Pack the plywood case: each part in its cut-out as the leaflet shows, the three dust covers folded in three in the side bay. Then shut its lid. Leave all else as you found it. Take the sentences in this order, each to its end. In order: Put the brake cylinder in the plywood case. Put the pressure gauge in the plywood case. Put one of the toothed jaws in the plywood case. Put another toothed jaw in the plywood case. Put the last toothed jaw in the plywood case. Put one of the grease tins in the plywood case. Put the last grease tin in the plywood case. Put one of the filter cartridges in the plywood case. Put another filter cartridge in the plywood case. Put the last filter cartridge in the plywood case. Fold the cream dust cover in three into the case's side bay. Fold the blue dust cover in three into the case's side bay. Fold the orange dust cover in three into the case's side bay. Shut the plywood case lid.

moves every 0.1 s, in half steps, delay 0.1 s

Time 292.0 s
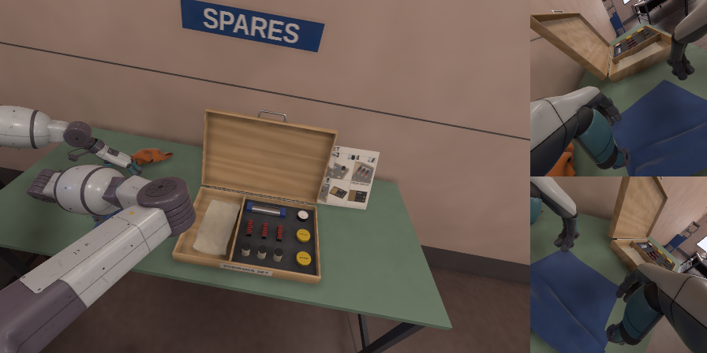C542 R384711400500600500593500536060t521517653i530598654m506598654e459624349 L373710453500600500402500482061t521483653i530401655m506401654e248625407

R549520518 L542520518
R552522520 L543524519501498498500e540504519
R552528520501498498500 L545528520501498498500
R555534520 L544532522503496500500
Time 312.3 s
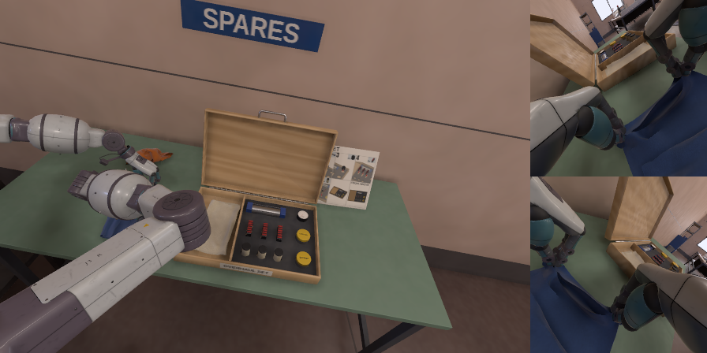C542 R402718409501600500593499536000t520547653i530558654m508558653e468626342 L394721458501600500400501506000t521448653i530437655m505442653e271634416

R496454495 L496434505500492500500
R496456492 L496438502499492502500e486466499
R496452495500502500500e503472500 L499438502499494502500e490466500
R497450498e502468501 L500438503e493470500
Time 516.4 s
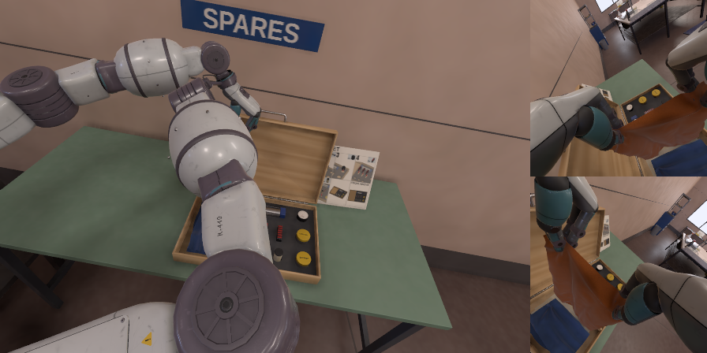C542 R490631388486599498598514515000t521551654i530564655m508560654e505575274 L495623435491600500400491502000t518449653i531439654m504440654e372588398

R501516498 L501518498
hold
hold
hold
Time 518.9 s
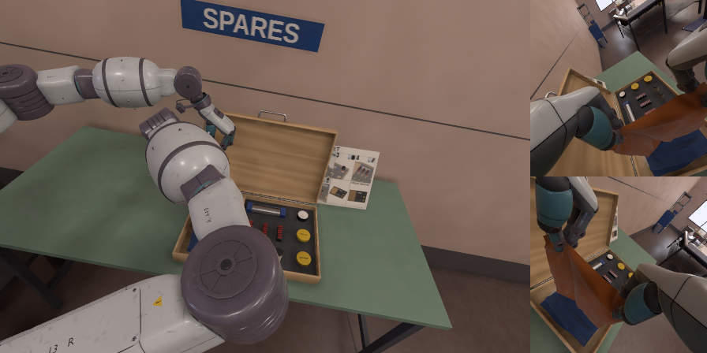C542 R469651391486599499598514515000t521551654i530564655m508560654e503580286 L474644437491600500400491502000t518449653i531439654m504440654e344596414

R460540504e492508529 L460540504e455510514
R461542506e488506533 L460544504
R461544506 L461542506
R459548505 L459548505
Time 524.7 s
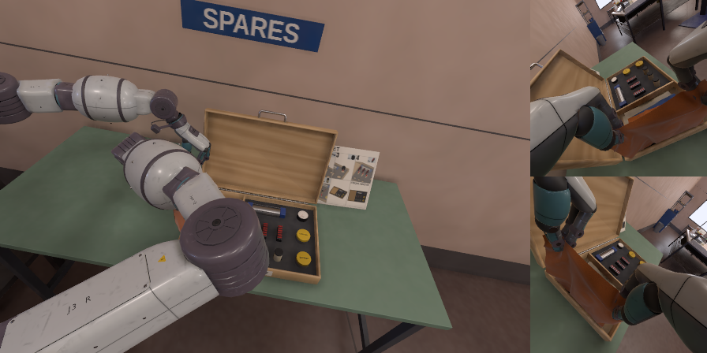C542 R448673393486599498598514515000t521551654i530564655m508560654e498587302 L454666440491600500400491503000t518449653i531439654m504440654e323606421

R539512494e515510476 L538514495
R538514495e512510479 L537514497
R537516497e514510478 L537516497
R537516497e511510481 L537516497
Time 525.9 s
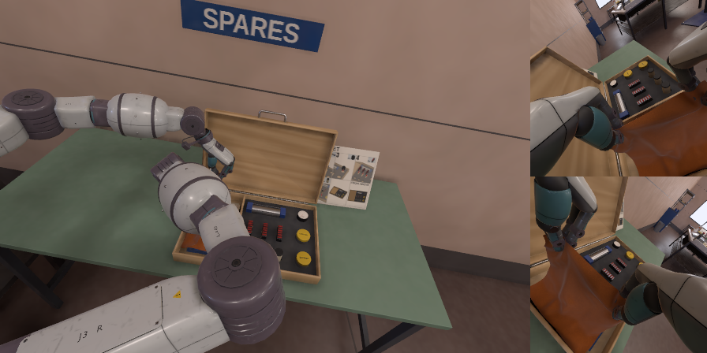C542 R472686390487599498598514515000t521551654i530564655m508560654e506595289 L478679438491600500400491503000t518449653i531439654m504440654e349613415

R532532496 L532532496
R532532496 L532532496
R532534496e507510487 L530536497
R530536497 L531536495
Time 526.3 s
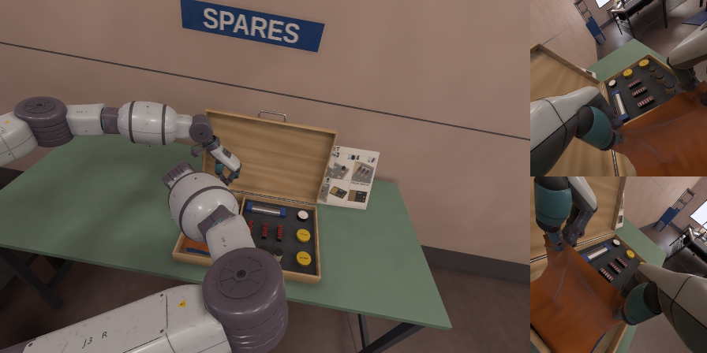C542 R478691389487599498598514515000t521551654i530564655m508560654e507598287 L484684437491600500400491502000t518449653i531439654m504440654e354617412

R530536497 L530534497
R528540495 L528540495
R528536495 L527538497
R517524497 L517524497
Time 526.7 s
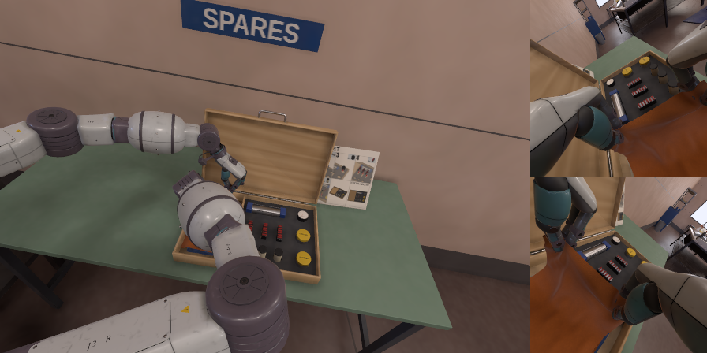C542 R485700388487599498598514515000t521551654i530564655m508560654e509603285 L491693436491600500400491503000t518449653i531439654m504440654e363624408

L507508497
hold
hold
hold
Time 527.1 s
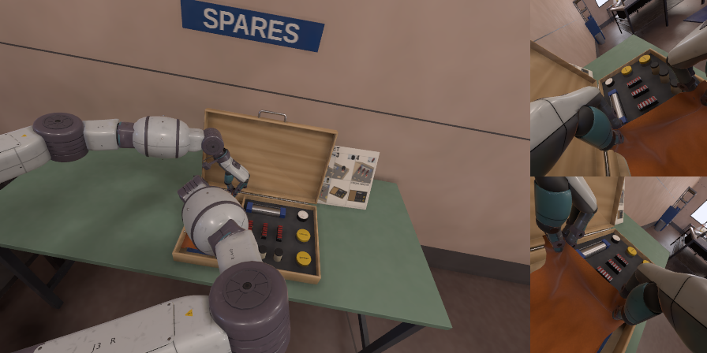C542 R487702388487599498598514515000t521551654i530564655m508560654e509603285 L492695436491600500400491503000t518449653i531439654m504440654e364625407

hold
L502502501
L502500501
hold
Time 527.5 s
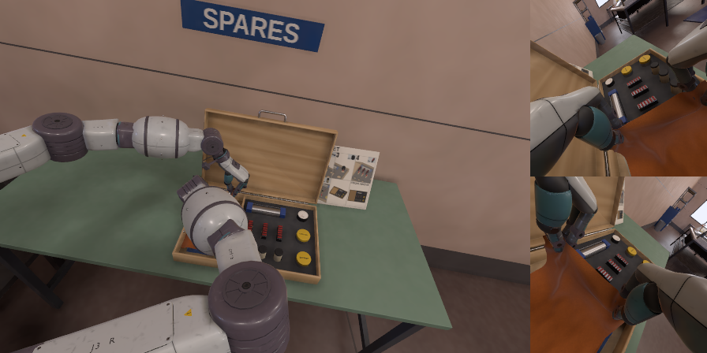C542 R487702388487599498598513515000t521551654i530564655m508560654e509603285 L492696436491600500400491502000t518449653i531439654m504440654e364625407

hold
hold
hold
R497512500501500496500 L494512501501500496500
R493522500501500491500 L489524502500500490500e468510517
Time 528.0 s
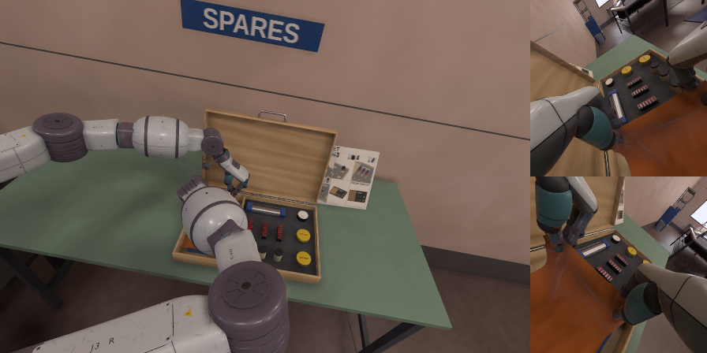C542 R487702388487599498598513515000t521551654i530564655m508560654e509603285 L492695436491600500400491502000t518449653i531439654m504440654e364625407

R487528501503500490500e492508524 L483530503499500487500
R486522502501500488500e491504526 L480524503499500487500
R484520501502502487500e490504527 L477522501499500487500
R483518500502502484500 L476518502501500486500
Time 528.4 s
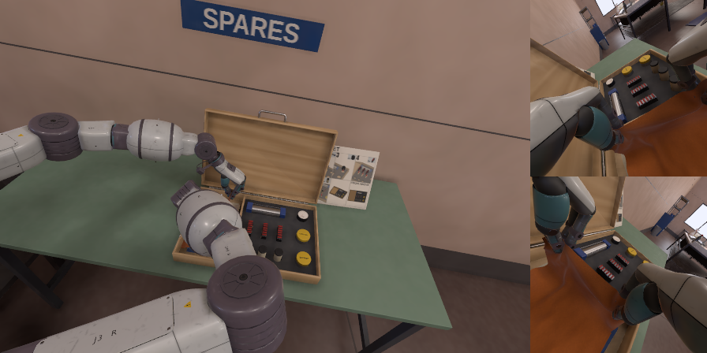C542 R485708388495600499599505515000t521551654i530564655m508560654e507605291 L489701436500600500400500502000t518449653i531440654m504440654e354628412

R478518499502500484500 L472520502499500484500
R474516501501500481500 L469520502499500484500
R472512505502500480500 L465518504499500484500
R469510505502500480500 L465516504499500484500
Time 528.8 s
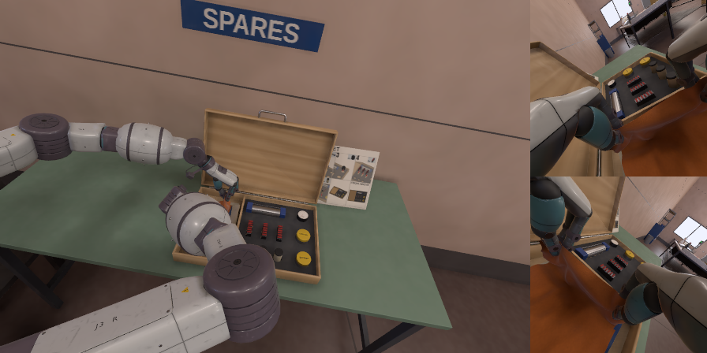C542 R481711388507600501599493515000t521551654i530564655m508560654e504607298 L484705437511599501401511502000t518449653i531440654m504440654e342633416

R470512503503500482500e479504546 L465518504498500486500
R472514502503500482500 L468516504498500486500e447524511
R472512502500502483500 L468516504499500487500
R472508505502502484500 L469512505499500487500
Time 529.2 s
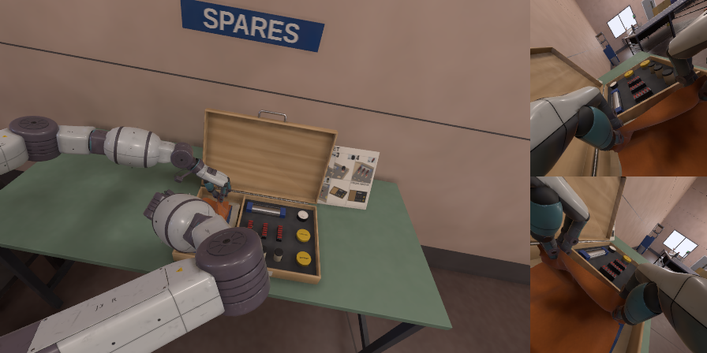C542 R475713389519598503597481515000t521551654i530564655m508560654e500607305 L477708437520598500402520502000t518449653i530440654m504441654e333638418

R472516502502500484500 L464524501498500489500
R473512503502500484500 L468520504498500486500
R472510505501500486500 L468514504499500487500
R470512503501500486500 L465518504498500489500
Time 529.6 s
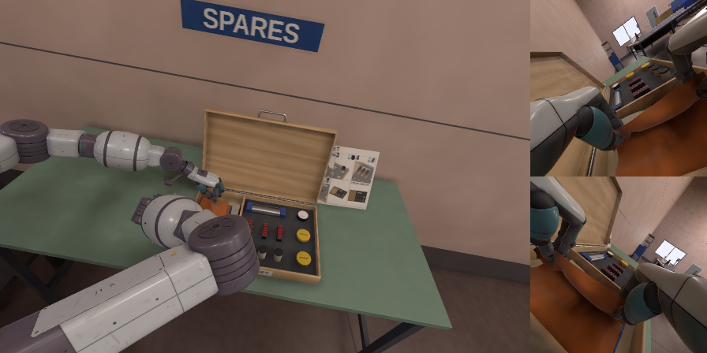C542 R469715390531595505594469514000t521551654i530564655m508560654e494611316 L471711438530595500405530502000t518449653i530440654m504441654e320644419

R470510503502500487500 L468514504499500487500
R473510503502500487500 L470516503498500489500
R483508500 L482510502
L493504500500500497500
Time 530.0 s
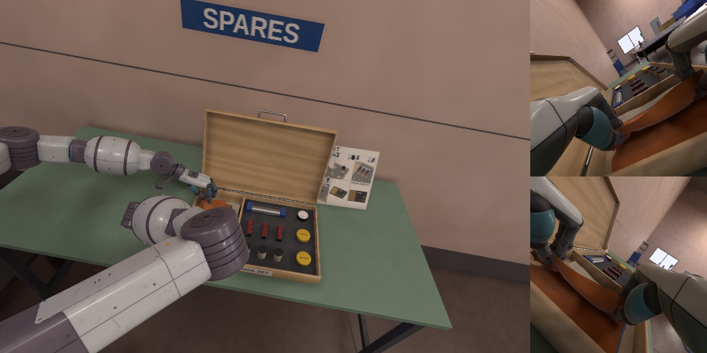C542 R464717390539592506591461513000t521551654i530564655m508560654e490614322 L465714439537593500407537502000t518449653i530440654m504441654e313650418

hold
hold
R500500500
hold
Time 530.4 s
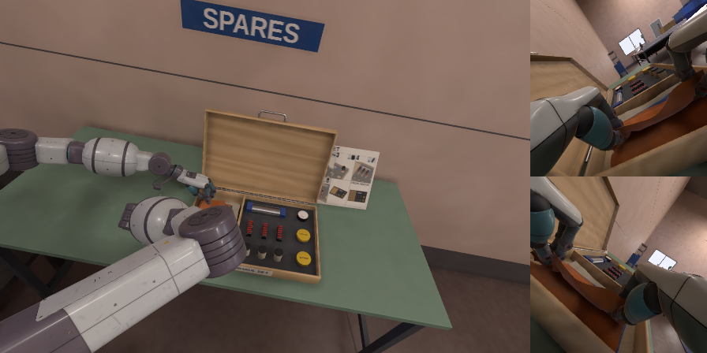C542 R464717390540592506591460513000t521551654i530564655m508560654e489615323 L464714439538593500407538502000t518449653i530440654m504441654e312651418

hold
hold
L500500500
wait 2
Rt505536482i499477489m499491494 Lt507466484i498521490m502509495
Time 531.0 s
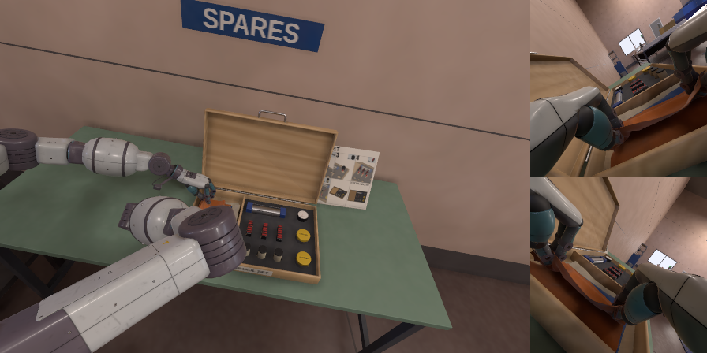C542 R464717390540592506591460514000t521551654i530564655m508560654e489615323 L464714439538593499407538502000t518449653i530440654m504441654e312651418

Rt502516492i500492495m499503498 Lt505485493i499505497m501497498
Rt501493498i500510500m498515500 Lt504507499i500487500m500485500
Rt500485500i500516501m499519501 Lt503515500i500481501m502485500
Rt501483501i500518500m499519502 Lt505518501i499477501m502482501
Rt500488501i500511500m500509501 Lt501512501i499488500m501490501
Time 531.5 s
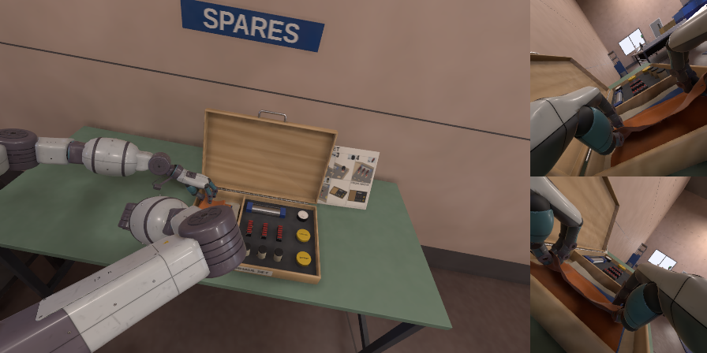C542 R464717390540592506591460513005t521546652i530571655m506572653e489614323 L464714439538593499407538502005t521454652i530430654m505429653e312651418

Rt500496500i500503499 Lt500504500i500497499m500495501
Ri500499500m500499500 Li500502500
Rt500501500 Lt500499500
hold
hold
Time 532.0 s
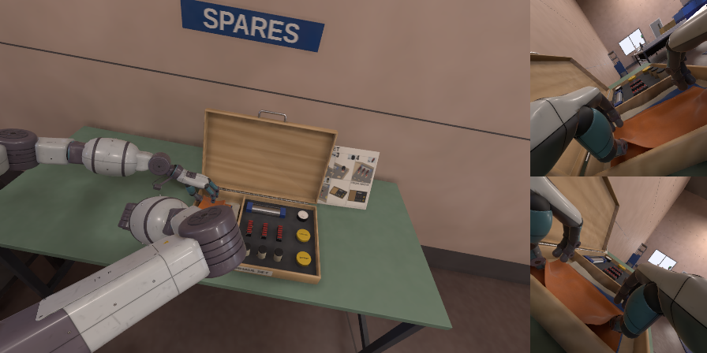C542 R464717390540592506591460514025t522535653i530581655m506581654e489615323 L464714439538593499407538502025t522465653i530419655m506419654e312651418

hold
R493498503 L494498501
R486496502e488496513 L489496502
R482492502 L486492502
R482488502 L487486501500502500500e489486505
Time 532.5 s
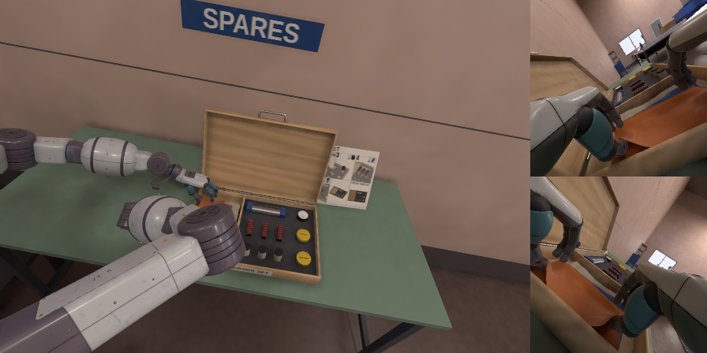C542 R462717391540592506591460513025t522535653i530581655m506581654e488614324 L462714439538593500407538502025t522465653i530419655m506419654e311651418

R482484502 L487484501e489484505
R482482502501500498500 L486480502e486486505
R482480502 L486480502499500502500
R480480503 L484478501
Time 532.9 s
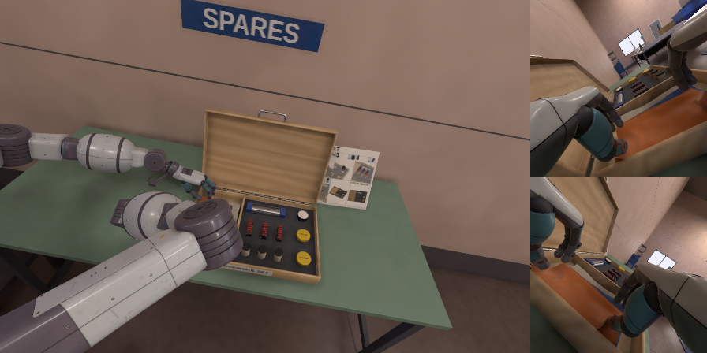C542 R458713391540591507590459513025t522535653i530581655m506581654e486613326 L459710440538593499407538502025t522465653i530419655m506419654e308648419

R482474504498498503500 L484474501500500503500
R482472502498498506500 L483470503499500504500
R484464501497498510500 L485462504500500507500
R484458501497498515500e515468479 L483458503500500510500
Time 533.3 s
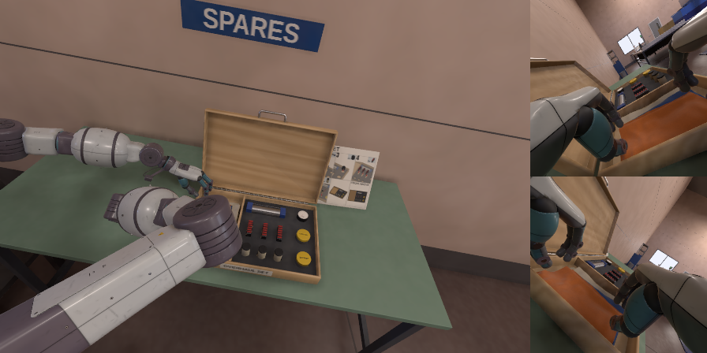C542 R453707392536593506592463515025t522535653i530581655m506581654e487609325 L455703440535594499406535502025t522465653i530419655m506419654e304642420

R486452502496496519500e517462473 L484450501501500513500
R486448502496496522500e524464463 L484446501499500514500
R486442502496496526500e526464457 L482442504500500517500
R486444502496496526500 L483444503500500517500
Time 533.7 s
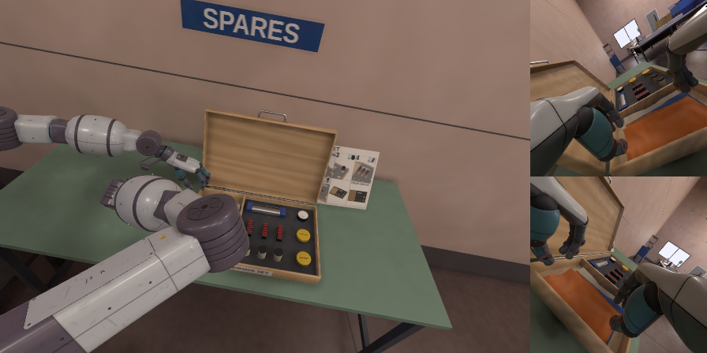C542 R450696392522598504596478518025t522535653i530581655m506581654e491602318 L451693441525597499403525502025t522465653i530419655m506419654e303631422

R492464501497496518500 L489464502
L496488499499502504500
L499502502
hold
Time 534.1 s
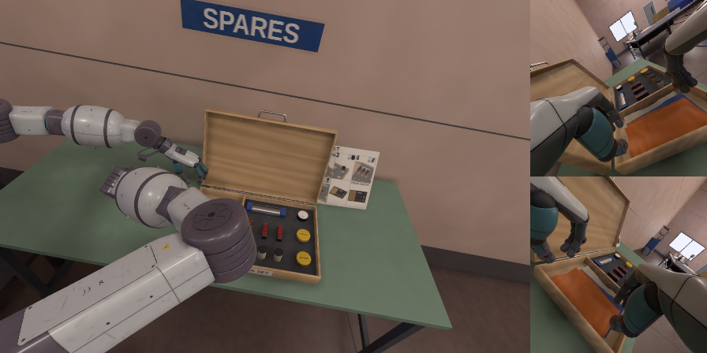C542 R448692392514599503597486520025t522535653i530581655m506581654e493600314 L450688441521598499402521503025t522465653i530419655m506419654e304627422

hold
hold
L501498498
R501500498 L502498497
